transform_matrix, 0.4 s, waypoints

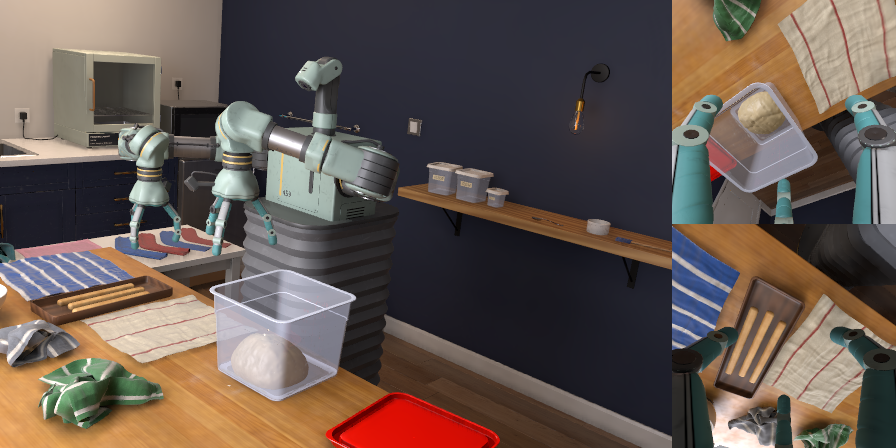R 460 -159 1069, -1 0 -100, -1 100 0, 114, tips 0 -65 147, 57 32 147, -57 32 147. L 495 233 1173, 0 0 -100, 0 -100 0, 142, tips 0 82 147, 71 -41 147, -71 -41 147. Base. Camera 1334 1316 1579, -70 -67 -25, -70 71 9
right matrix: -1.000 -0.014 -0.006 0.460 -0.014 1.000 -0.001 -0.159 0.006 0.000 -1.000 1.069; gripper: 0.114; thumb: 0.000 -0.065 0.147; index: 0.057 0.032 0.147; middle: -0.057 0.032 0.147
left matrix: 1.000 0.000 -0.001 0.495 0.000 -1.000 0.000 0.233 -0.001 0.000 -1.000 1.173; gripper: 0.142; thumb: 0.000 0.082 0.147; index: 0.071 -0.041 0.147; middle: -0.071 -0.041 0.147
base: 0.000 0.000 0.000

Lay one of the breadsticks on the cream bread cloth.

right matrix: -1.000 -0.001 -0.002 0.481 -0.001 1.000 0.000 -0.165 0.002 0.000 -1.000 1.044; gripper: 0.098; thumb: 0.000 -0.056 0.147; index: 0.049 0.029 0.147; middle: -0.049 0.029 0.147
left matrix: 1.000 0.000 0.000 0.496 0.000 -1.000 0.000 0.233 0.000 0.000 -1.000 1.173
base: 0.000 -0.001 0.000
